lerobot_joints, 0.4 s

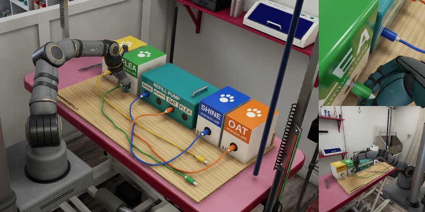R joints -57 54 -53 74 34 55 111, 591 216 896, 39 50 -78, -1 -84 -54, 20, tips 12 22 104, 18 54 105, 3 55 105. Torso joints 512. Base. Camera -536 -992 1889, 63 55 -55, 69 -72 7
{"j1.pos": -56.7, "j2.pos": 54.4, "j3.pos": -52.6, "j4.pos": 73.7, "j5.pos": 33.9, "j6.pos": 54.7, "j7.pos": 111.0, "grip.pos": 24, "thumb_x.pos": 11.8, "thumb_y.pos": 22.5, "thumb_z.pos": 104.2, "index_x.pos": 17.7, "index_y.pos": 54.2, "index_z.pos": 105.3, "middle_x.pos": 2.7, "middle_y.pos": 55.5, "middle_z.pos": 104.9, "t1.pos": 511.8, "forward.pos": 0.0, "left.pos": 0.0, "turn_left.pos": 0.0}

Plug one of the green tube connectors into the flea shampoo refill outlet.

{"j1.pos": -63.9, "j2.pos": 50.8, "j3.pos": -54.9, "j4.pos": 83.7, "j5.pos": 32.9, "j6.pos": 49.1, "j7.pos": 113.7, "grip.pos": 23, "thumb_x.pos": 12.8, "thumb_y.pos": 24.7, "thumb_z.pos": 104.2, "index_x.pos": 17.7, "index_y.pos": 52.7, "index_z.pos": 105.3, "middle_x.pos": 3.7, "middle_y.pos": 54.4, "middle_z.pos": 104.9, "t1.pos": 511.7, "forward.pos": 0.1, "left.pos": 0.0, "turn_left.pos": 0.0}
